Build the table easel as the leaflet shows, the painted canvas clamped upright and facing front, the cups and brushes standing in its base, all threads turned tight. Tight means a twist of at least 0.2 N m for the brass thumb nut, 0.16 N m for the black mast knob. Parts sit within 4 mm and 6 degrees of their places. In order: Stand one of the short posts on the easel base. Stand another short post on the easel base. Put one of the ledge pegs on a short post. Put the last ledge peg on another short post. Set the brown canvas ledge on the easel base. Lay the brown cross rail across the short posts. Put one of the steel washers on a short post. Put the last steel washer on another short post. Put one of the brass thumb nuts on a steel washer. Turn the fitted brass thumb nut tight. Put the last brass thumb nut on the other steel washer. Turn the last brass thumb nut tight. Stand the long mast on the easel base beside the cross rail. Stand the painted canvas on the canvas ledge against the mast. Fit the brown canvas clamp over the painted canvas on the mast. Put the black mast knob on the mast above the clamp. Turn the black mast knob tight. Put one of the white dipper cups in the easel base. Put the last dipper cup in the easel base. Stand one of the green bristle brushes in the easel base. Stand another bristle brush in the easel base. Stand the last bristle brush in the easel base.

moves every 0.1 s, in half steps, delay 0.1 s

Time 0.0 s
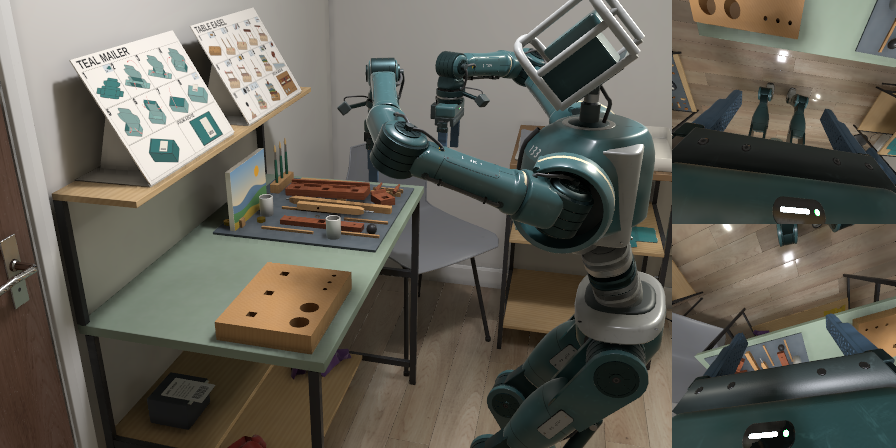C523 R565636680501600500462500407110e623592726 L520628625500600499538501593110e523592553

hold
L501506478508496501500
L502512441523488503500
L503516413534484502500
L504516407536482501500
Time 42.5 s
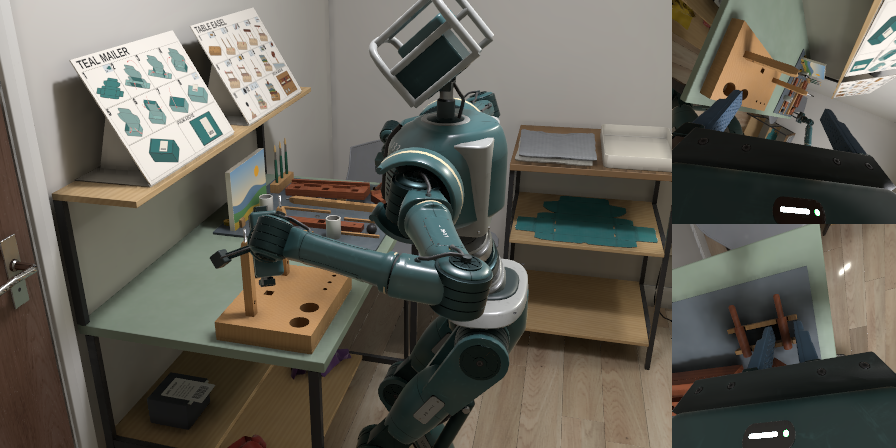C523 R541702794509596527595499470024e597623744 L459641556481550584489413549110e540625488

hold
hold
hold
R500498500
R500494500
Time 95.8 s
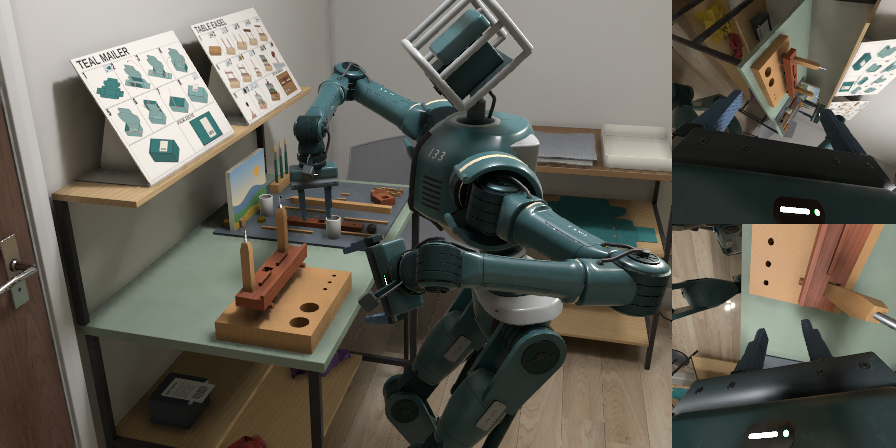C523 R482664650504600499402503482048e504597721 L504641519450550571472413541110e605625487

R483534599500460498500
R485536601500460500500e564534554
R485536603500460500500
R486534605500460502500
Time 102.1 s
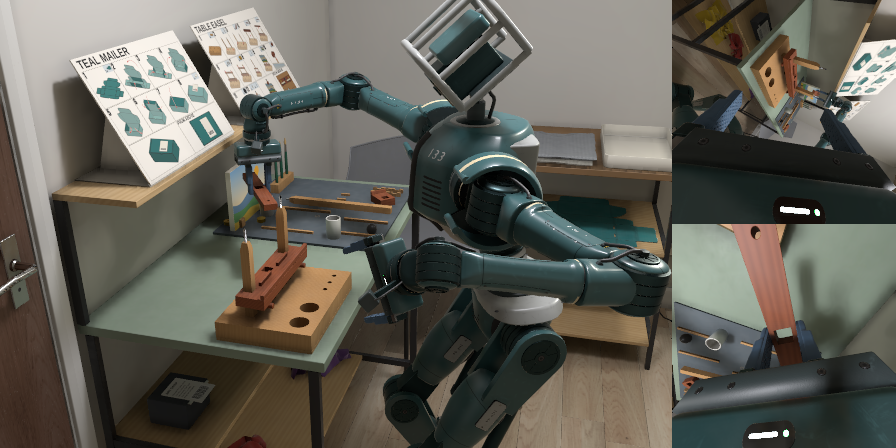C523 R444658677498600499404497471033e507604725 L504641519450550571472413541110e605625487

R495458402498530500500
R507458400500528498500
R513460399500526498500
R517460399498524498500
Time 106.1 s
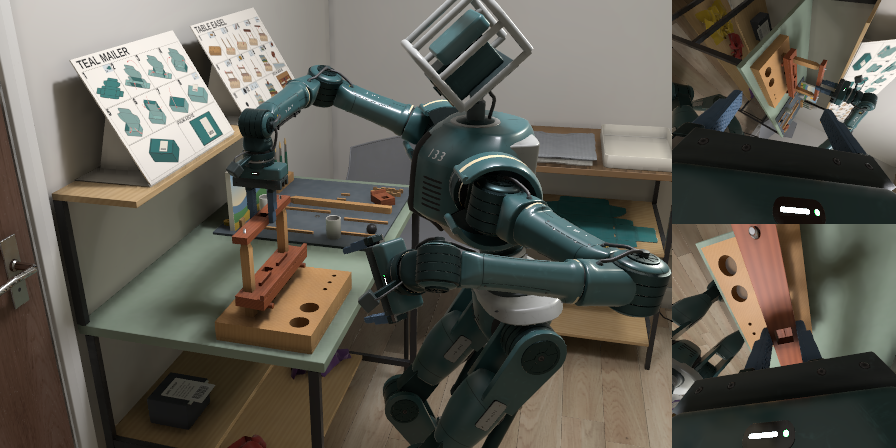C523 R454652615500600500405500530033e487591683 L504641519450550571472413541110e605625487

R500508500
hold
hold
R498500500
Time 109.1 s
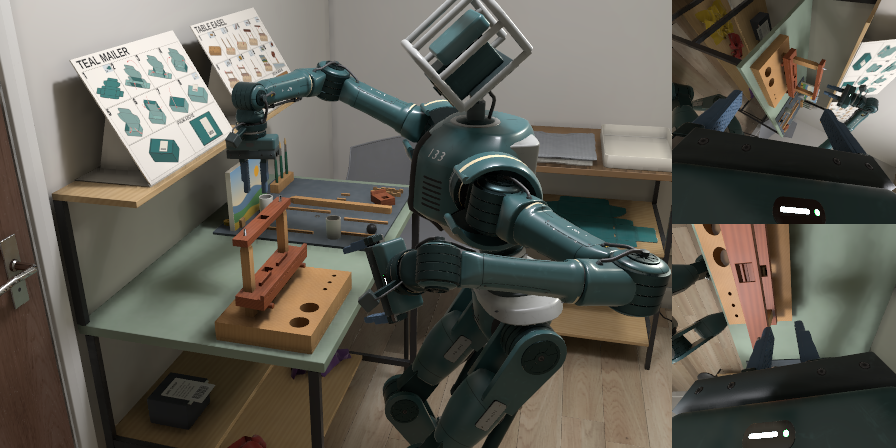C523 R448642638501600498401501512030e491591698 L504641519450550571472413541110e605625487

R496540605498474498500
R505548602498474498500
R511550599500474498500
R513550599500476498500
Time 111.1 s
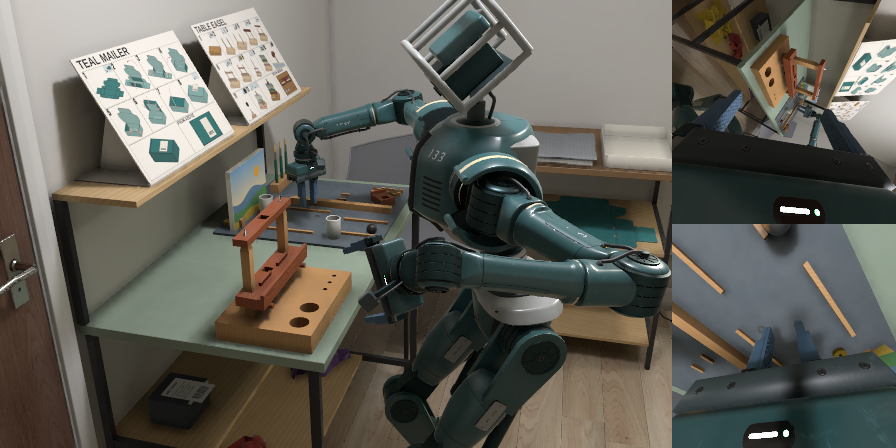C523 R474692742501600499429500430030e546621745 L504641519450550571472413541110e605625487

R524522547502488502500
R516514530502492502500
R508508517
R503504508
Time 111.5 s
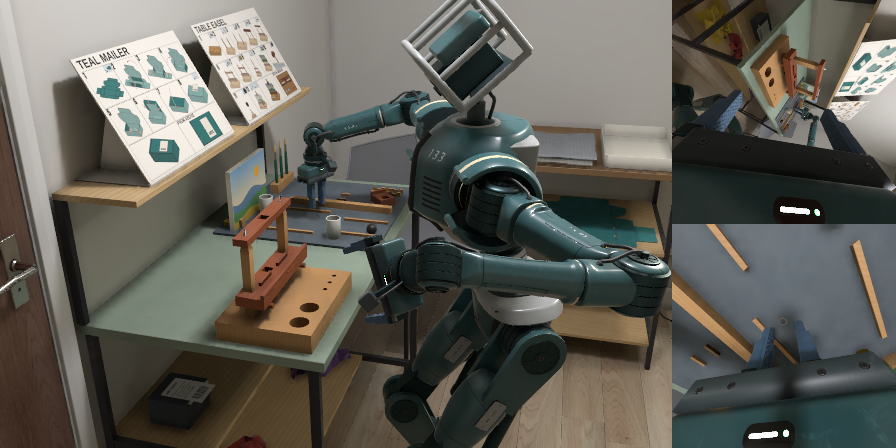C523 R479697751501600500435501424030e551622746 L504641519450550571472413541110e605625487

R500500502
hold
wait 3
R500520500500498500500
R498538500
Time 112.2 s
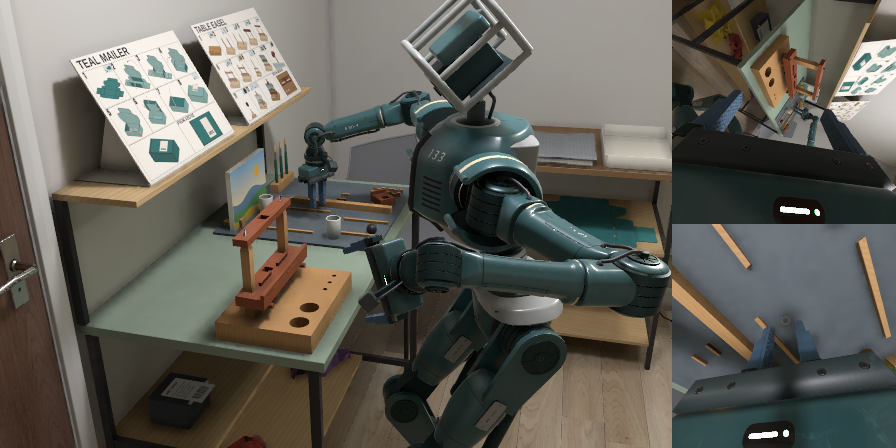C523 R479697751501600500435501424030e551622746 L504641519450550571472413541110e605625487

R498540500498498498500
R498532498
R498522498
R500514500
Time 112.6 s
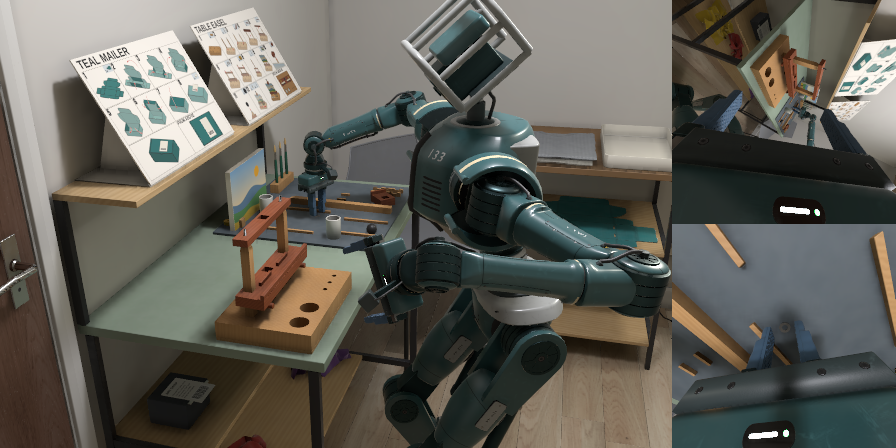C523 R479704751501600499436500423030e548622746 L504641519450550571472413541110e605625487

hold
hold
hold
R500502500500500500470
hold
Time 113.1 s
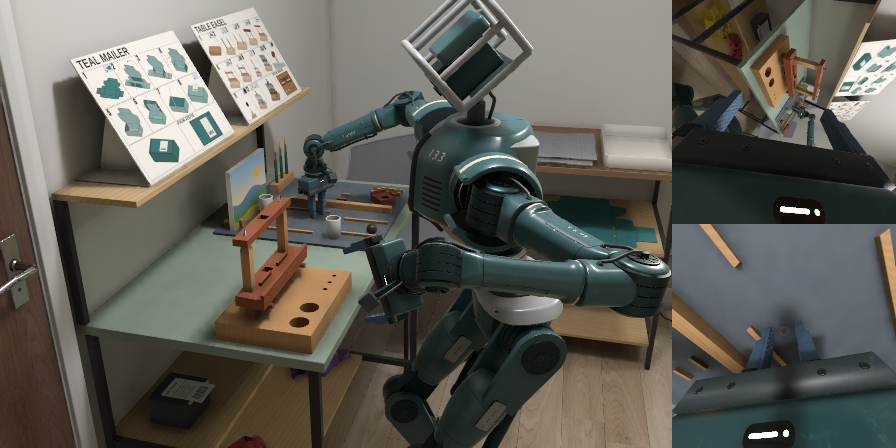C523 R479706751501600500436500423030e547622745 L504641519450550571472413541110e605625487

hold
hold
hold
hold
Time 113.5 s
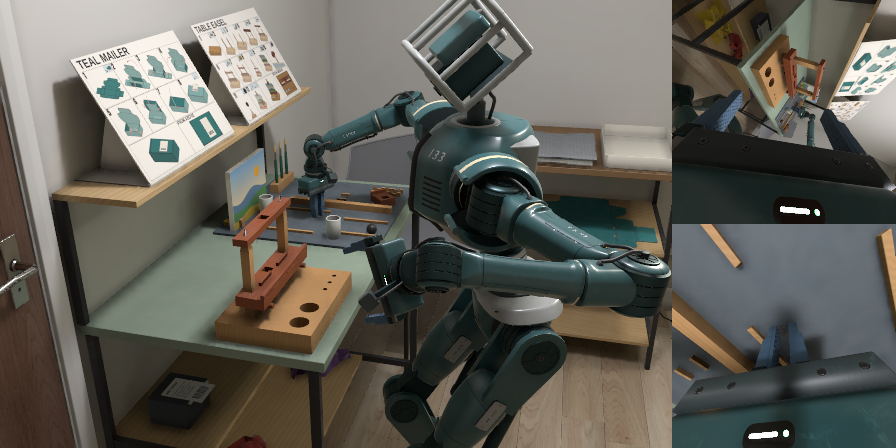C523 R479706751501600500436501423014e548622746 L504641519450550571472413541110e605625487

R500498500
R500490500
R500482502500502500500
R500478502
R500480500
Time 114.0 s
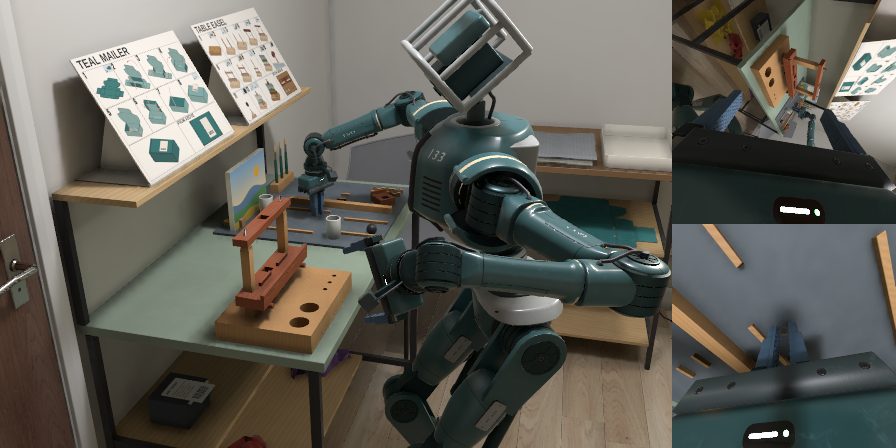C523 R479704751501600500436500423014e548622746 L504641519450550571472413541110e605625487

R500488500
R500496500
R500498500
hold
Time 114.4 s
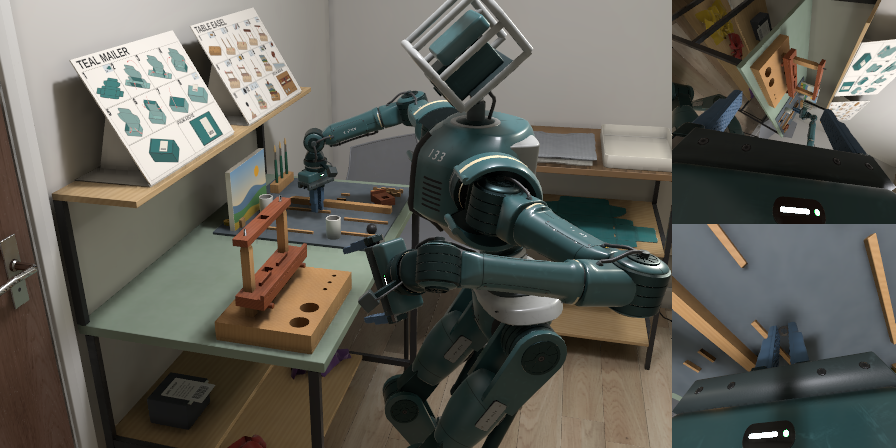C523 R479701751501600500436501424014e549622746 L504641519450550571472413541110e605625487

hold
hold
R481482462500510498500
R460464425499522496500
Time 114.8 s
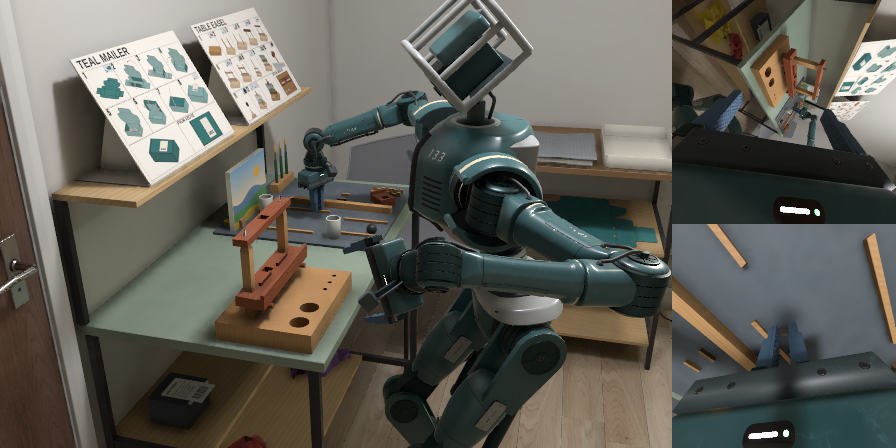C523 R479701751502600500435501424014e549622746 L504641519450550571472413541110e605625487

R449456406499526496500
R453458407497526494500e446486489
R457458407497526496500e444478485 Le500494498
R457456405499528496500
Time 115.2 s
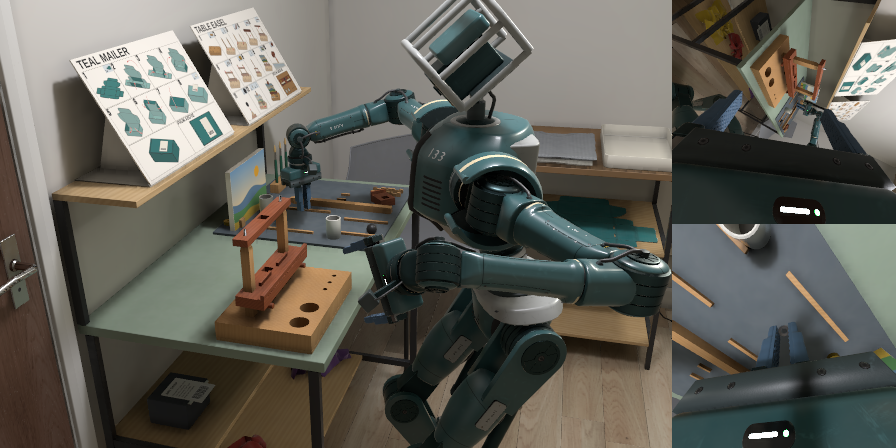C523 R469692732504600498422502438014e540620744 L504641519450550571472413541110e605625487

R459454405499528496500
R463454404499526496500
R463454406500526498500
R465454404500528498500
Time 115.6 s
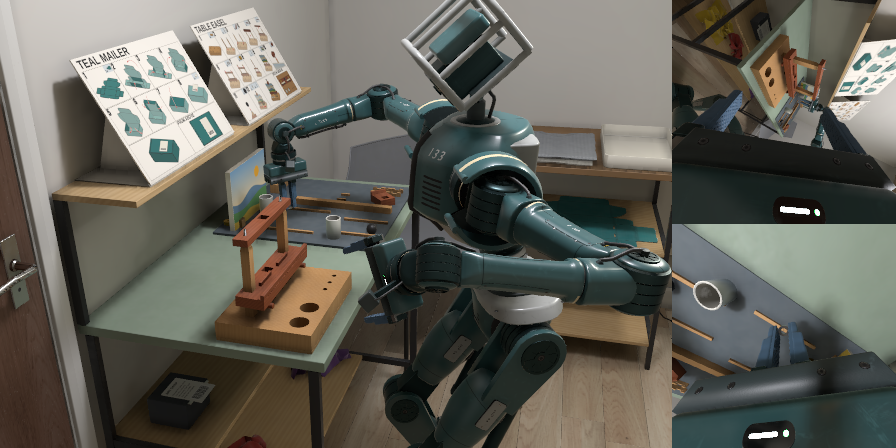C523 R460682712506600498411505454014e528616740 L504641519450550571472413541110e605624487

R467454403500528498500e439474464
R469454403500528498500e440470459
R471454405502528500500e444470457
R473452403502528500500e445472453
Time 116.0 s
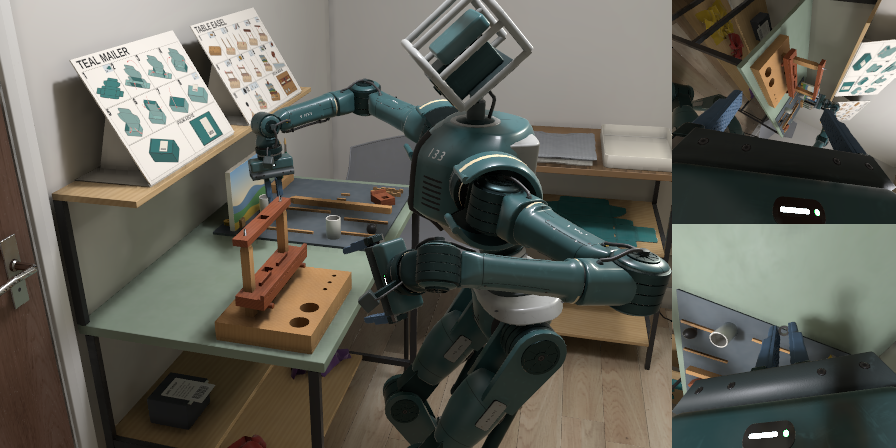C523 R453672691507600497404506474014e515610733 L504641519450550571472413541110e605625487

R477452400500528500500e447466447
R479452400500528500500e450468444
R479452402502528500500e452470440
R481452402502528500500e455468435
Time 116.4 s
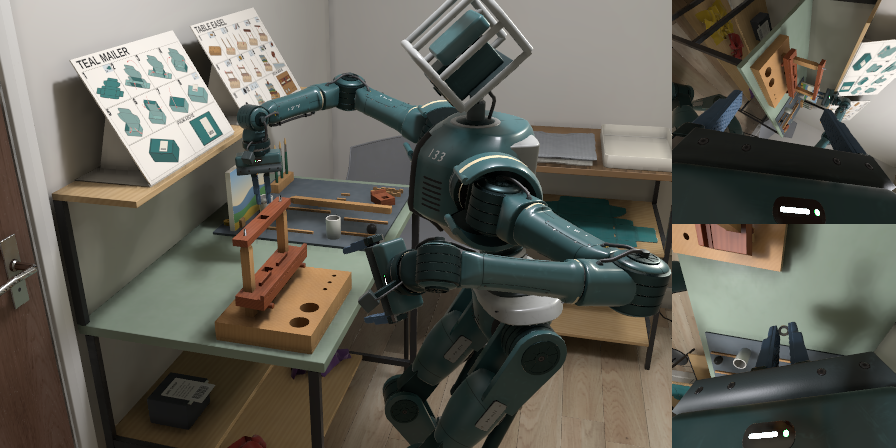C523 R448662670506600497400506494014e503604722 L504641519450550571472413541110e605625487

R485452401502528502500
R487452401500530502500
R489452401500530502500
R491452400503530504500
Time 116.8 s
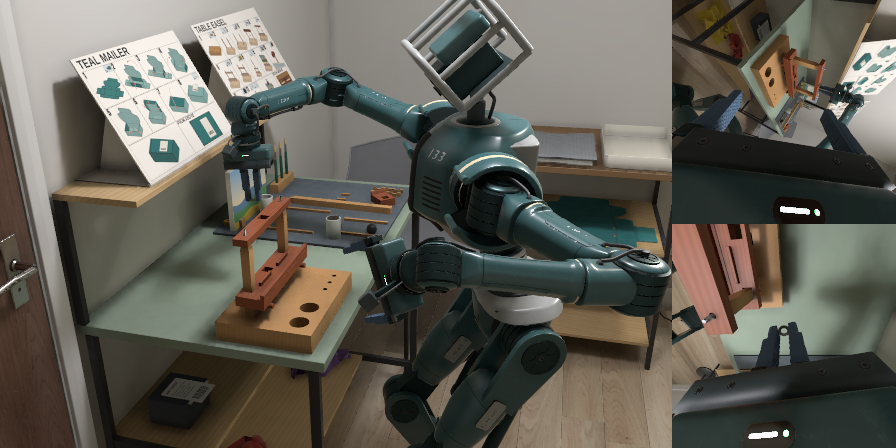C523 R444652649505600497401506516014e494597707 L504641519450550571472413541110e605625487

R497456398503530504500
R503460397500530502500
R510472396500530502500
R518480393502528502500e491476414
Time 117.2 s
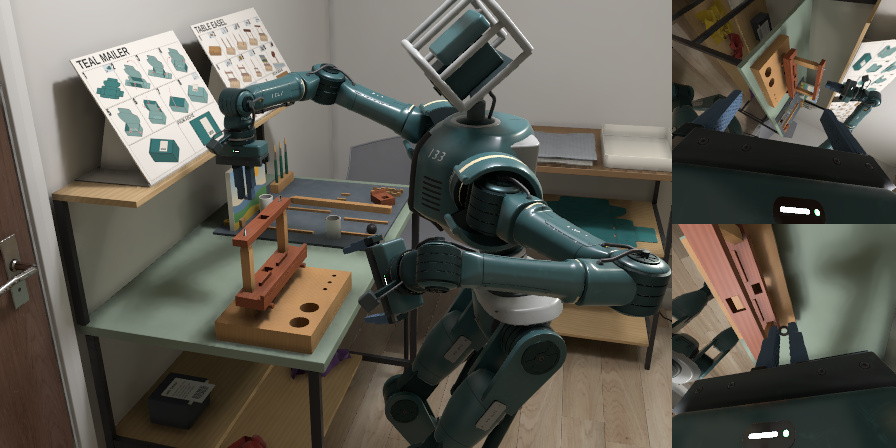C523 R444643628503600498407504537014e488591690 L504641519450550571472413541110e605625487

R524490392502528502500e494478412
R525496396502530502500
R520506411500526502500
R517510429500520502500
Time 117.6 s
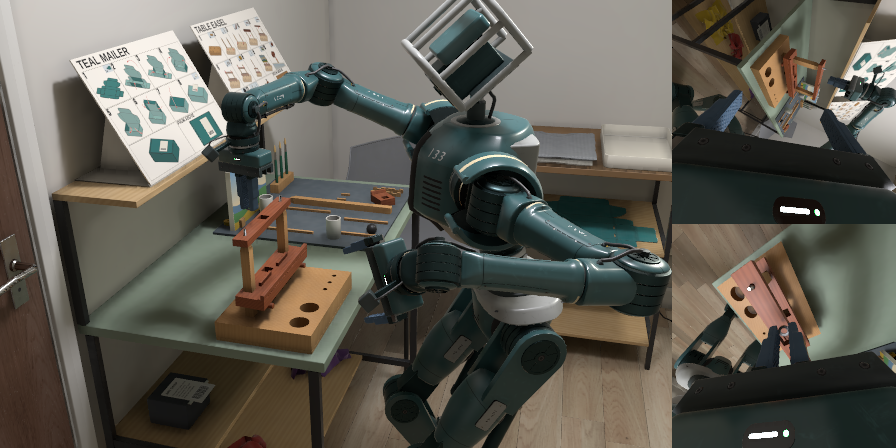C523 R448641605502600500417501556014e487587672 L504641519450550571472413541110e605625487

R514510454500512502500
R509506473500508502500
R504504485
R501502492500502500500
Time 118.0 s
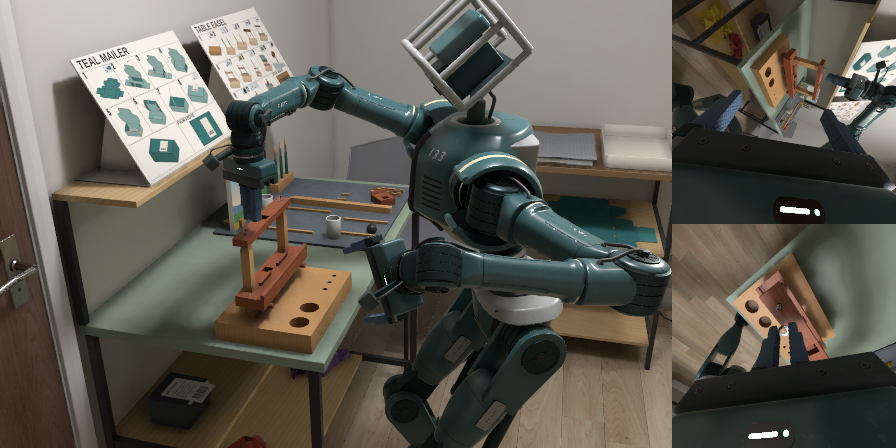C523 R451643596500600500423500563014e487588663 L504641519450550571472413541110e605625487

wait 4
R500500500
hold
hold
R498500498
R495500495
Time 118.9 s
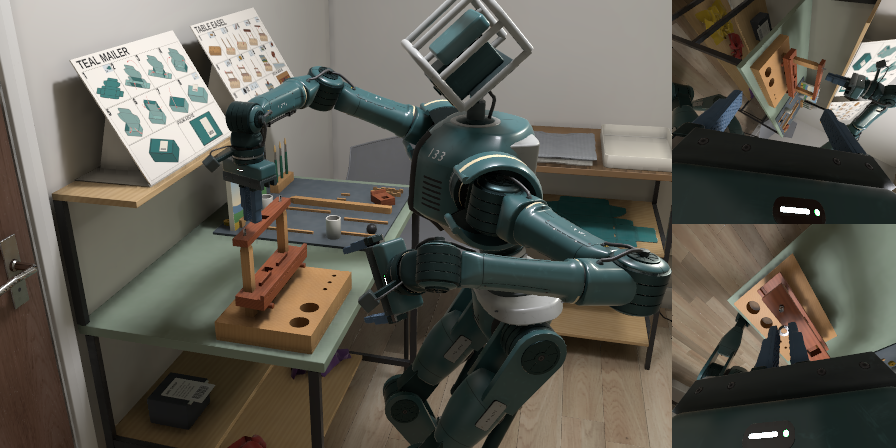C523 R451643595500600500423500564014e487588661 L504641519450550571472413541110e605625487

R493500493
R493500491498500502500
R493500491
R493500491
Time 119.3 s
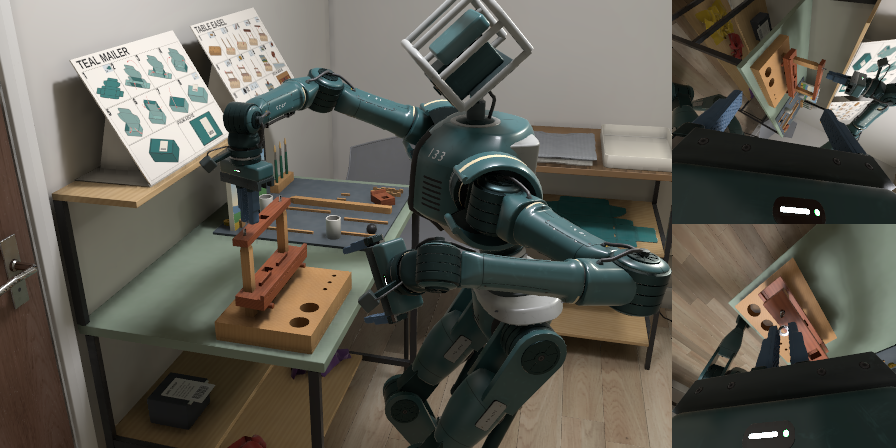C523 R449643594499600500423500564014e487588660 L504641519450550571472413541110e605625487

R493500491
R491500493
R493500493
R493500493498500502500
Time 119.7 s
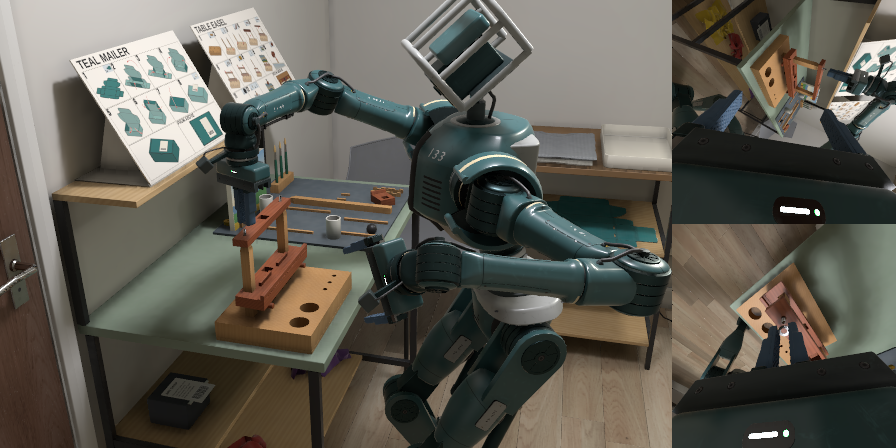C523 R447643592499600500423500564014e487589657 L504641519450550571472413541110e605625487

R493502493
R496506497
R498510498
R500512500
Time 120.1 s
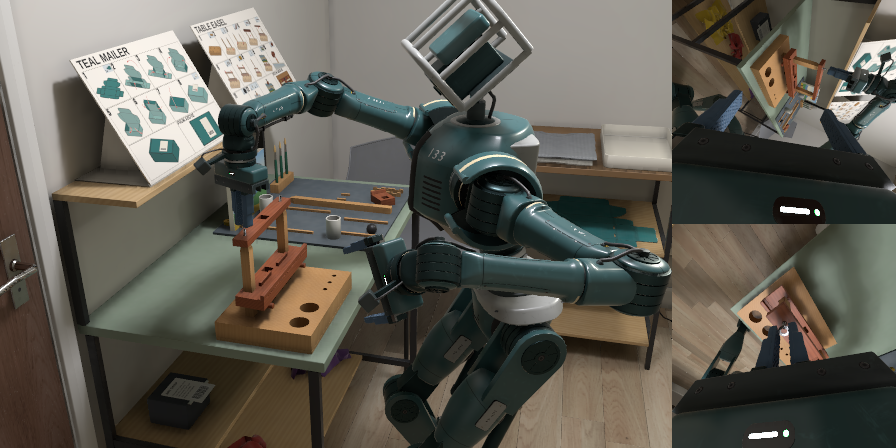C523 R446644591498600499423499564014e487590656 L504641519450550571472413541110e605625487

R500512500
R500510500
R500510500
R500510500
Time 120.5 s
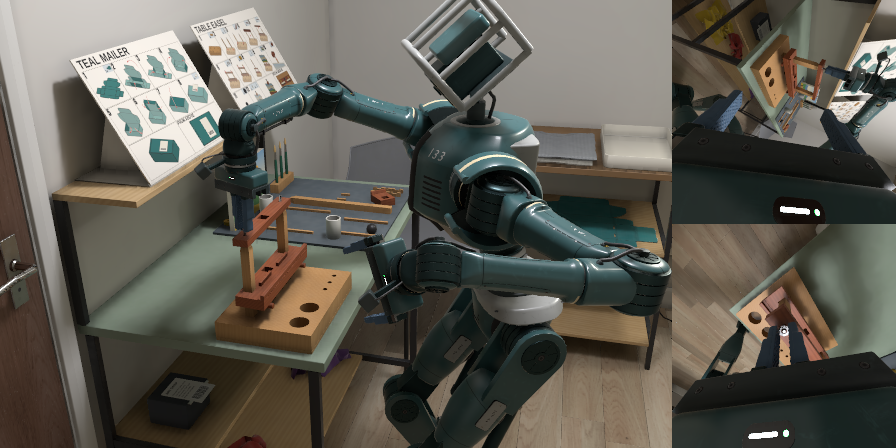C523 R446646591498600499423499564014e486591656 L504641519450550571472413541110e605625487

R500512500
R500512500
R500510500
R500510500
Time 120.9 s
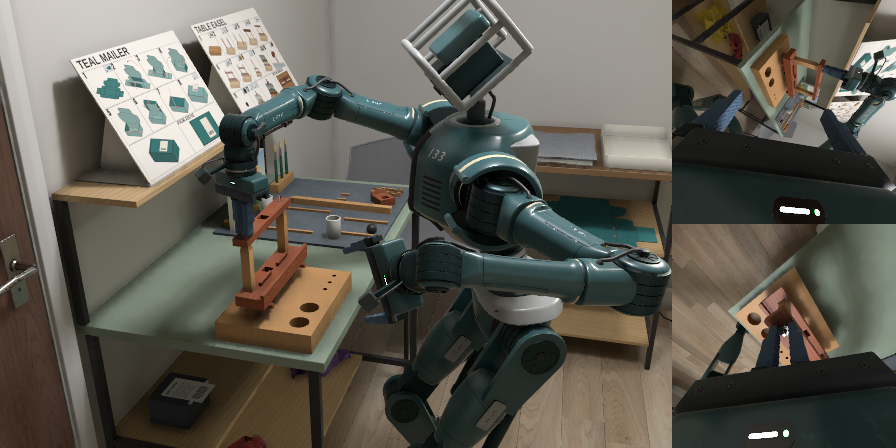C523 R446649591498600499423499564014e486592657 L504641519450550571472413541110e605625487

R500508500
R500500500
hold
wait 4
R500500500500500500516
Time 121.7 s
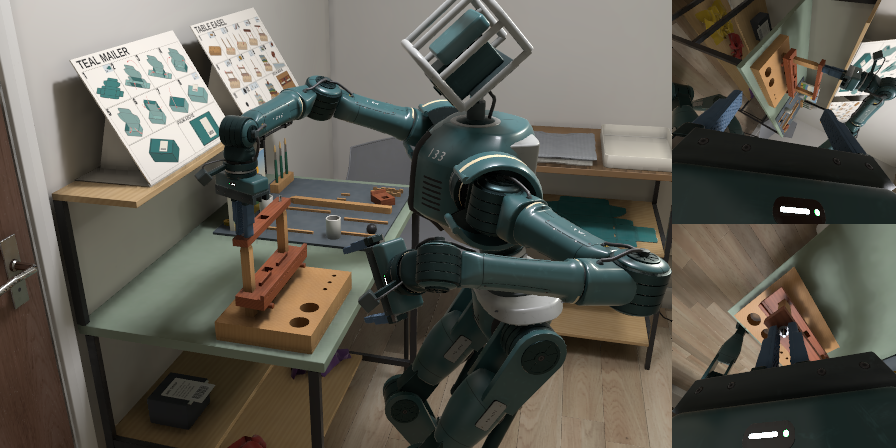C523 R446649591498600499423499564014e486592657 L504641519450550571472413541110e605625487

hold
hold
hold
hold
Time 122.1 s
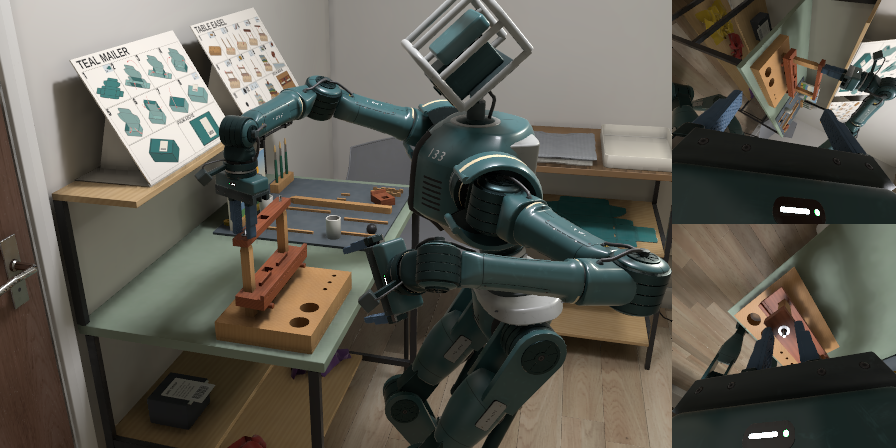C523 R446649591498600499423499564030e486592657 L504641519450550571472413541110e605625487

R500490500
R500476500
R500468500
R502468500
R502480500
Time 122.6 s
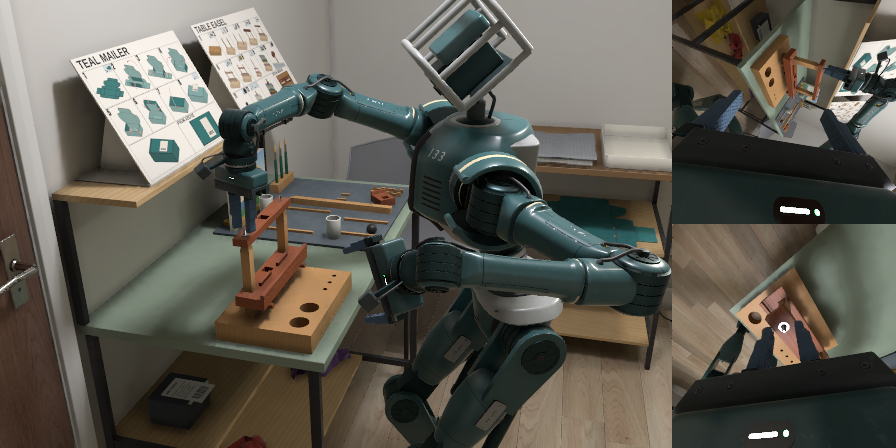C523 R446645591498600499423499564030e486591656 L504641519450550571472413541110e605625487

R500492500
hold
hold
R495490523487510496494
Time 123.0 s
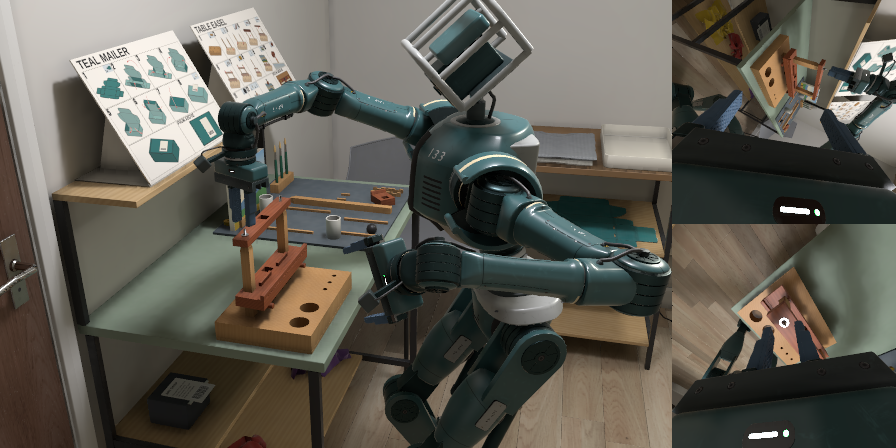C523 R447642591498600499423499564030e487589656 L504641519450550571472413541110e605625487

R492482545475518493500
R487486558469522492500
R489498554469522492500
R488508550469522492500
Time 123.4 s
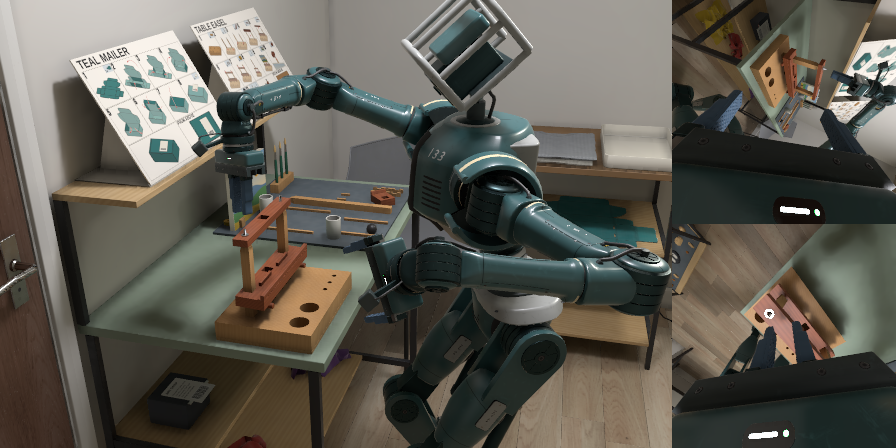C523 R445640600501598481432514572024e486590670 L504641519450550571472413541110e605625487

R489512552471520492500
R487510554471520492500
R489510554469522492500
R491512556469524494500
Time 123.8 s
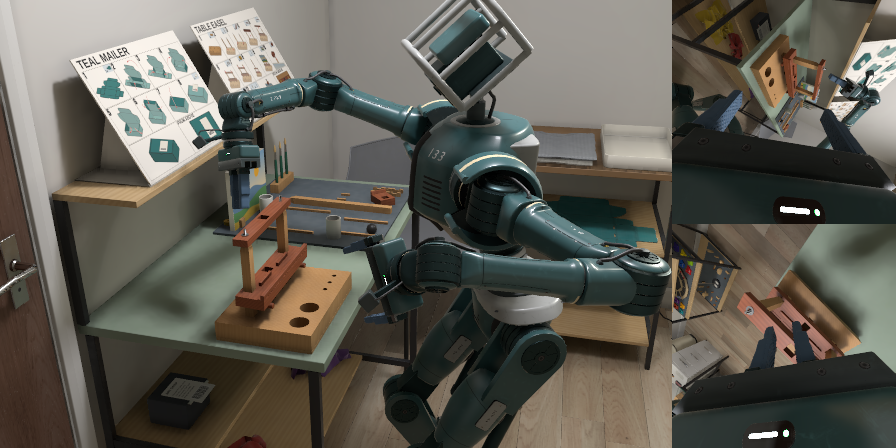C523 R442642611502592460445534576024e487595690 L504641519450550571472413541110e605625487

R493516557471524494500
R496518559471522496500
R498520561471522496500e543534581
R502524560471524496500
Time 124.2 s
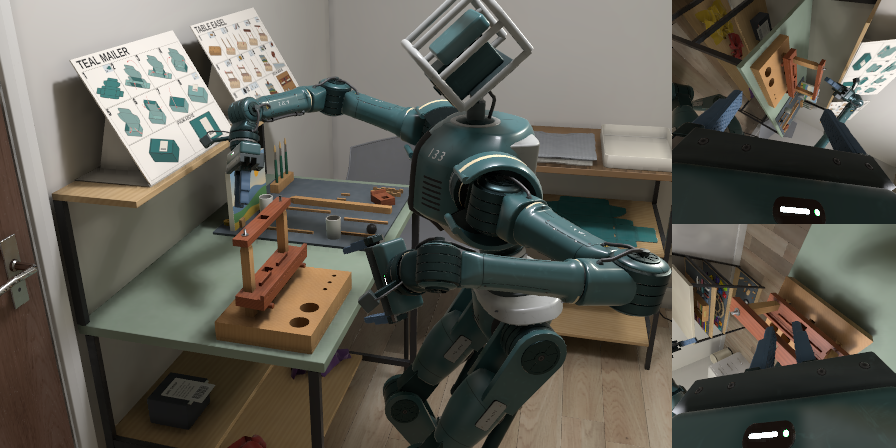C523 R442645623496581441459553574024e493604709 L504641519450550571472413541110e605625487

R506526562471524496500
R510528563471526496500
R513528565473526493500
R515532567473526493500
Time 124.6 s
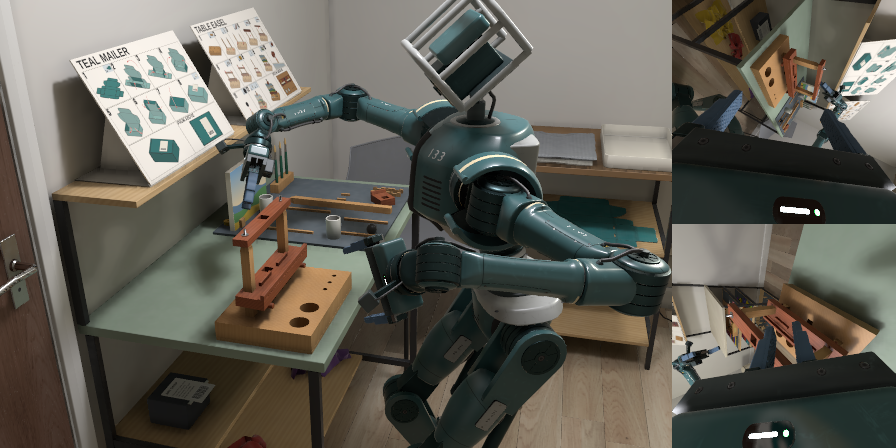C523 R443651636486567427475569568024e505612725 L504641519450550571472413541110e605625487

R515536569475526493500
R515536571477528493500
R517534570479530493500
R520530572483532490500
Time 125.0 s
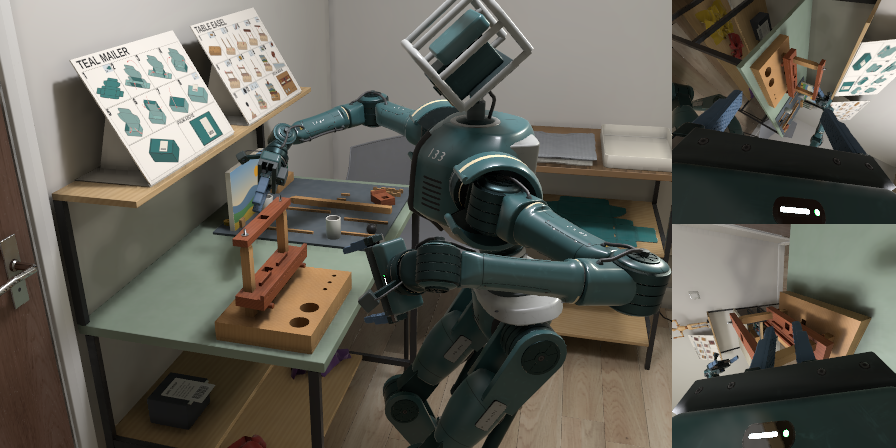C523 R447658651473554420491581557024e521620737 L504641519450550571472413541110e605625487

R524526574485532490500
R526524573486534488500
R523520568490532487500
R513512541495520493500
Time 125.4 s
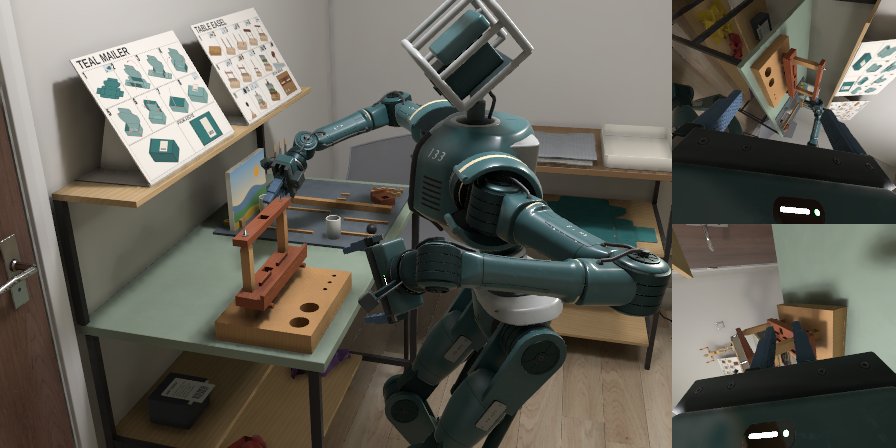C523 R452663666457548423511587548024e538622744 L504641519450550571472413541110e605625487

R504504514
R500502500
hold
hold
B500498500
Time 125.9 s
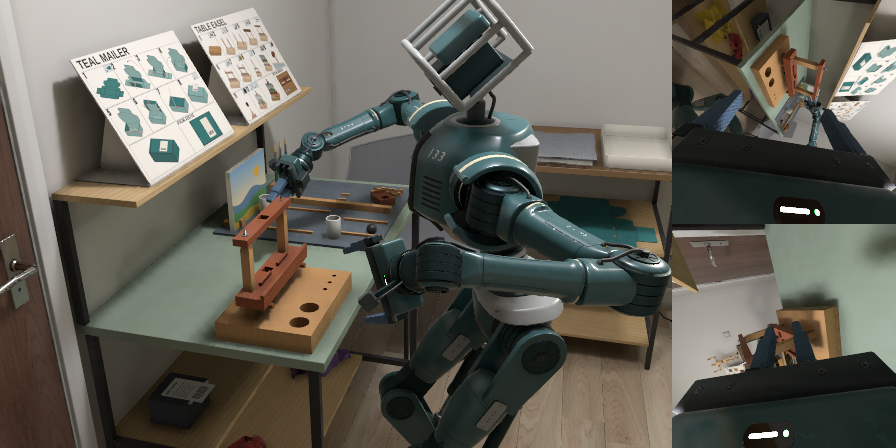C523 R453665670454548425516587546024e543621745 L504641519450550571472413541110e605625487

B500493500
B499488500
B499483500
B499479500
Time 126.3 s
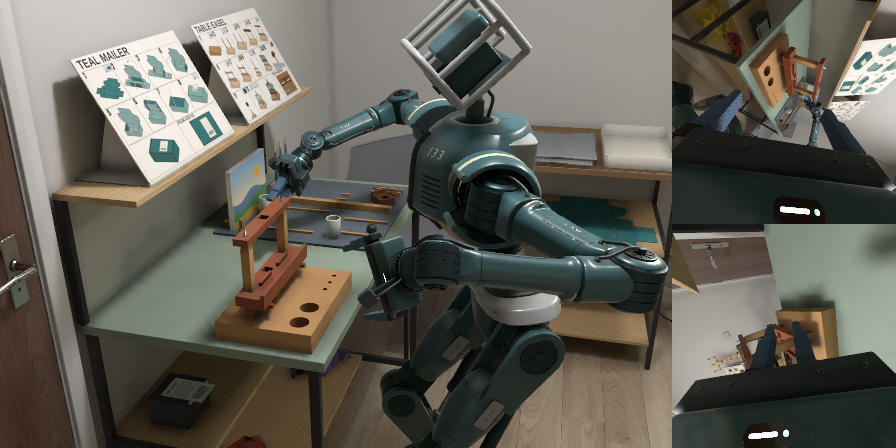C523 R453665673454548425516587546024e543621747 L504641523450550571472413541110e605625490

B499475501
B499471501
B498468500
B498466500
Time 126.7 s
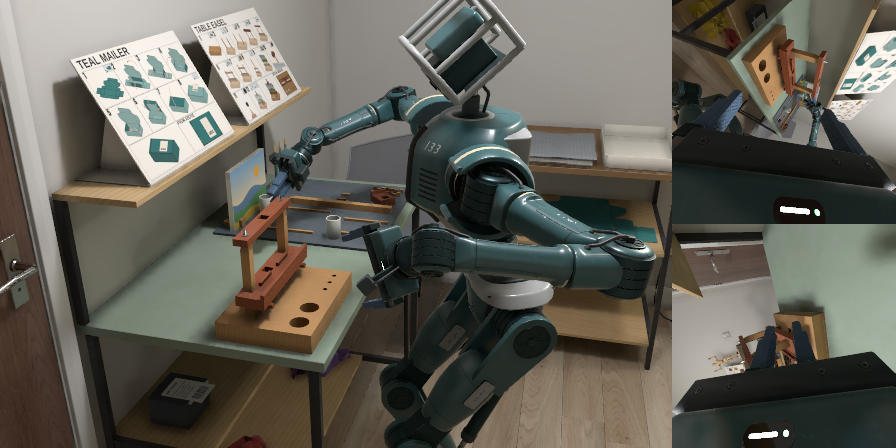C523 R452664684454548425516587546024e543621758 L503641534450550571472413541110e605625500

B498464501
B499463501
B498462500
B498462500
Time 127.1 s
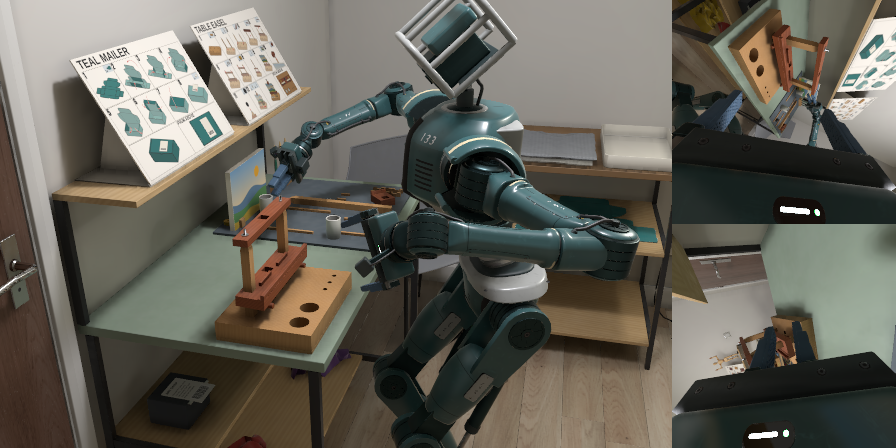C523 R452664699454548425515587546024e542621773 L503641549450550571472413541110e604625515

B498462501
B499464501
B499466500
B498468500
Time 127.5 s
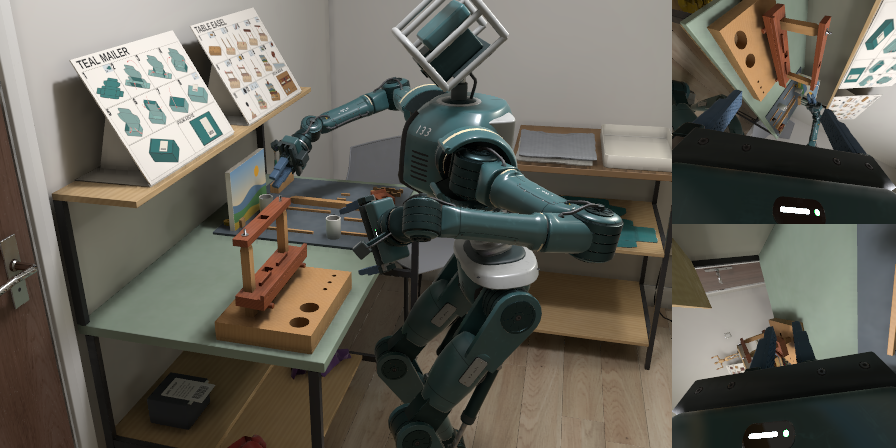C523 R451665715455548425515587546024e541621789 L502641565450550571471413541110e604625531

B498471500
B499475501
B499479500
B499483500
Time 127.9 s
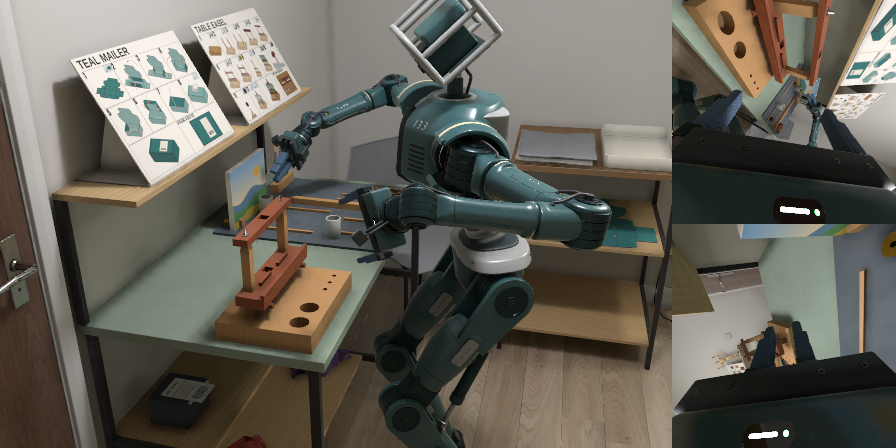C523 R450665727455548425515587546024e540621801 L502641577450550571471413541110e604625544

B499488500
B500493500
hold
hold
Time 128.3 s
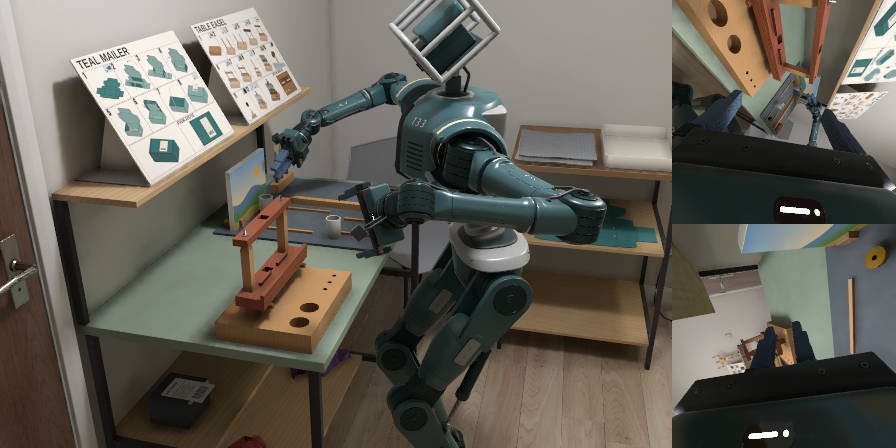C523 R450665731455548425515587546024e540621807 L502641581450550571471413541110e603625549

hold
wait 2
R500502500 L500502500
R500512500e500512500 L500512500e500512500
R500526500e500528500 L500526500e500528500
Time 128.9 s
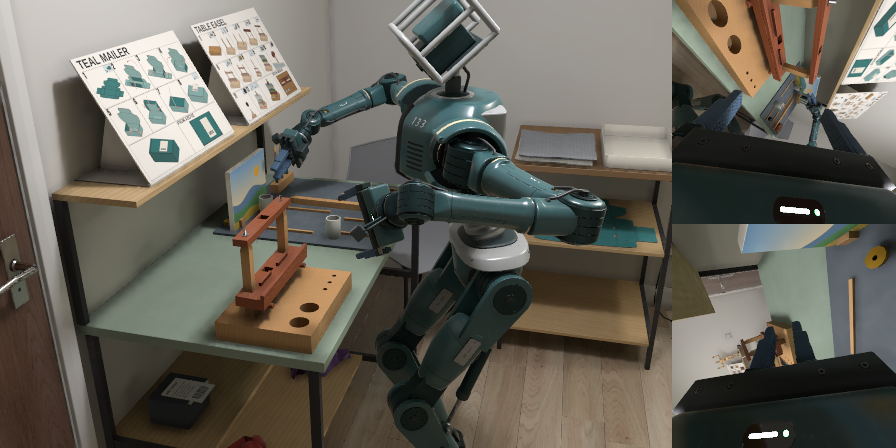C523 R450665731455548425515587546024e540621807 L502641581450550571471413541110e603625549

R500542500e500540500 L500542500e500540500
R500552500e498544500 L500552500e502542500
R500554500e498544500 L500554500e502544502
R500546500e500544500 L500546500e500544500
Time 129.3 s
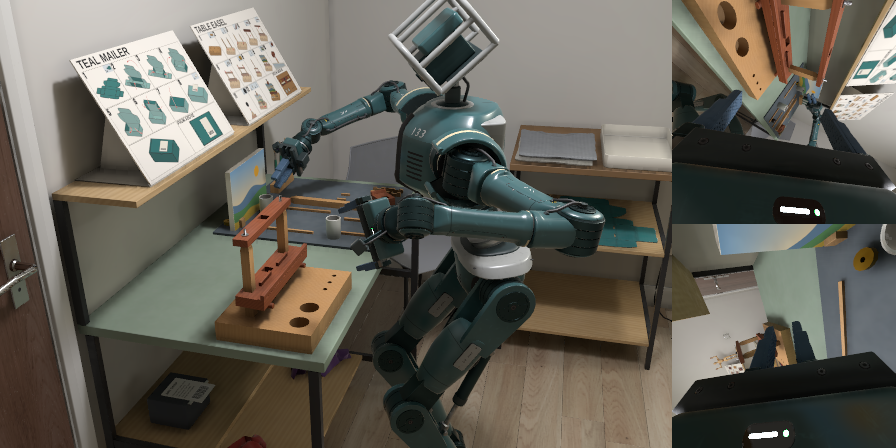C523 R450673731455548425515587546024e540629807 L502649581450550571472413541110e603632549

R500542500e500544500 L500542500e500544500
R500542500e500544500 L500542500e500544500
R500542500e500544500 L500542500e500544500
R500536500e502542500 L500536500e498544500
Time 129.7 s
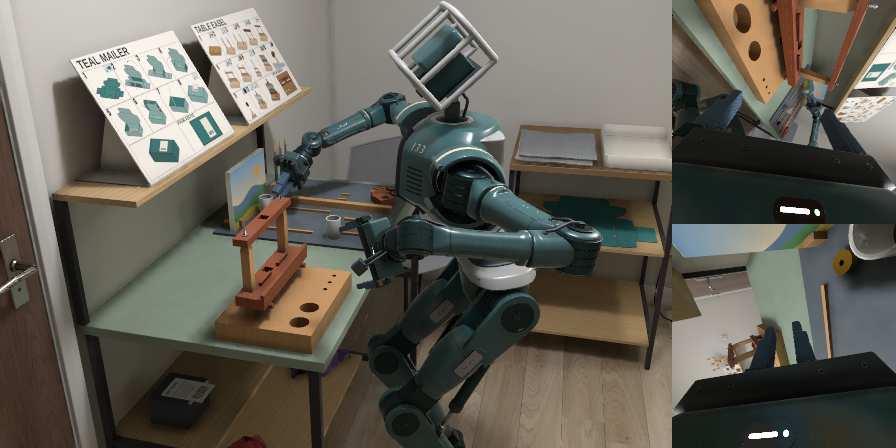C523 R450683731455548425515587546024e540638807 L502659581450550571472413541110e604641549

R500524500e502534500 L500524500e498536498
hold
hold
hold
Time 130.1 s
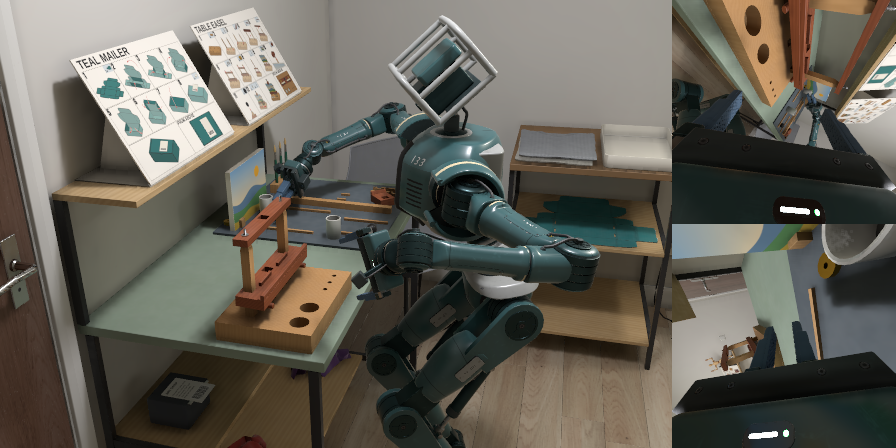C523 R450688731455548425515587546024e540645807 L502664581450550571471413541110e603648549

hold
hold
R502502528501514492500
R505502554502528486500
